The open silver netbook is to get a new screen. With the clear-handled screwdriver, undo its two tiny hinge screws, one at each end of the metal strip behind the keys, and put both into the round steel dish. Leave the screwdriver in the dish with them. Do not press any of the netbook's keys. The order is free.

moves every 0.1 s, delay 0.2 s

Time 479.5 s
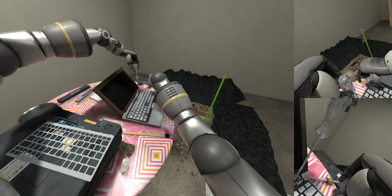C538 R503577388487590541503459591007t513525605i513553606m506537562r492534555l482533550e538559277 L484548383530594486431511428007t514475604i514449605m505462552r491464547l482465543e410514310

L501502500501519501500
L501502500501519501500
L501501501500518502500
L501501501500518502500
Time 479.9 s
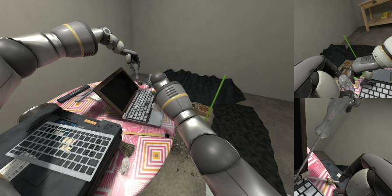C538 R503577388487590541503459591007t513525605i513553606m506537562r492534555l482533550e538559277 L484548383524595479414511451007t514475604i514449605m505462552r491464547l482465543e417516314

L501501500501519501500
L501501500501519501500
L501501501501518502500
L501501500500512501500
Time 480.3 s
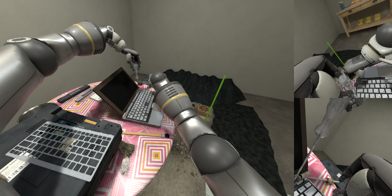C538 R503577388487590541503459591007t513525605i513553606m506537562r492534555l482533550e538559277 L484548383516595474403510477007t514475604i514449605m505462552r491464547l482465543e430517319

hold
hold
hold
hold
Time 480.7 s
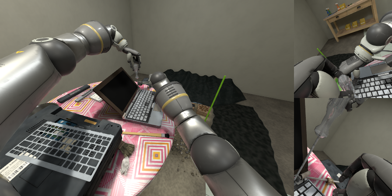C538 R503577388487590541503459591007t513525605i513553606m506537562r492534555l482533550e538559277 L484548383512595473401509487007t514475604i514449605m505462552r491464547l482465543e437517320

L500502501
hold
L500503500500494501500
L499503500500486500500
L498503500500482499500
L499504500499481499500
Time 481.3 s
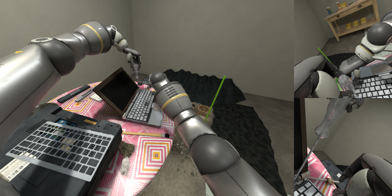C538 R503577388487590541503459591007t513525605i513553606m506537562r492534555l482533550e538559277 L484549383513596474402508481007t514475604i514449605m505462552r491464547l482465543e431517319

L499504500499481499500
L499504500500481499500
L499504500500481499500
L499504500499481499500
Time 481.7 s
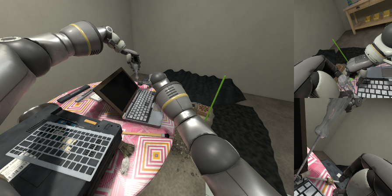C538 R503577388487590541503459591007t513525605i513553606m506537562r492534555l482533550e538559277 L484549383522595478412510454007t513475604i514449605m505462552r491464547l482465543e418516314

L499504500499481499500
L499504500499481499500
L499504500499481499500
L499504500499481499500t505483495i502518493
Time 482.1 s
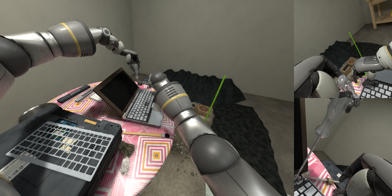C538 R503577388487590541503459591007t513525605i513553606m506537562r492534555l482533550e538559277 L484549383528595485428511431007t511475604i514449606m505462552r491464547l482465543e410514310

L499505499500481499500
L500505499500481499500
L500504499499481499500
L500504500499481499500t507483495
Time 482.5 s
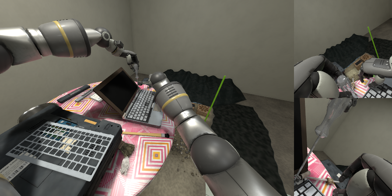C538 R503577388487590541503459591007t513525605i513553606m506537562r492534555l482533550e538559277 L483549383533594493450511414007t510475604i514449606m505462552r491464547l482465543e406510307

L499505500499481499500
L500505499499481499500
L500505499499481499500
L500505500499480500500
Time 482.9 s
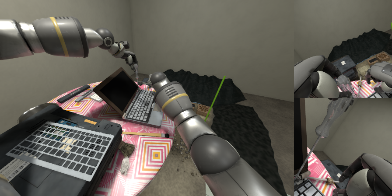C538 R503577388487590541503459591007t513525605i513553606m506537562r492534555l482533550e538559277 L483549383536593502476511403007t511475604i514449606m505462552r491464547l482465543e405505305

L500504500499480500500t508483494
L500505499499481499500
L500505499499481499500
L500504499500481499500
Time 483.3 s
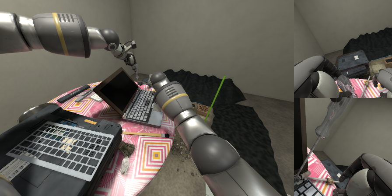C538 R503577388487590541503459591007t513525605i513553606m506537562r492534555l482533550e538559277 L483549383535593511505510401007t511475604i514449606m505462552r491464547l482465543e408501305

L500504500500480499500
L500505500499480500500
L501505499499481500500t509483495
L501504499499481499500
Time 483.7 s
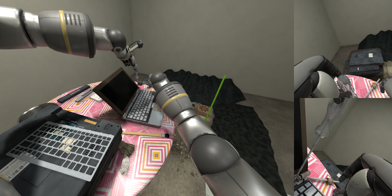C538 R503577388487590541503459591007t513525605i513553606m506537562r492534555l482533550e538559277 L483549383532592520532509406007t511475604i514449606m505462552r491464547l482465543e413498307

L500505500499480499500
L500505500499480499500
L501505499499481499500
L501505499499481499500
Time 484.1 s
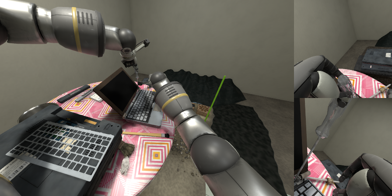C538 R503577388487590541503459591007t513525605i513553606m506537562r492534555l482533550e538559277 L483549383527592528558508419007t512475604i514449606m505462552r491464547l482465543e420496310

L501505500499480500500
L501505500498480500500
L501506500499481499500t509482494i502517493
L500505500499481499500
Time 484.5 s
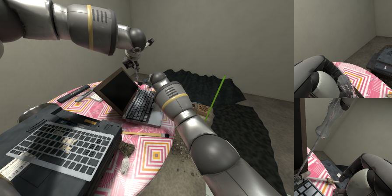C538 R503577388487590541503459591007t513525605i513553606m506537562r492534555l482533550e538559277 L483549383519592534578506438007t512475604i514449606m505462552r491464547l482465543e429494312

L501505500499480499500
L501505500499480499500
L501505500499481499500
L502505500499482499500
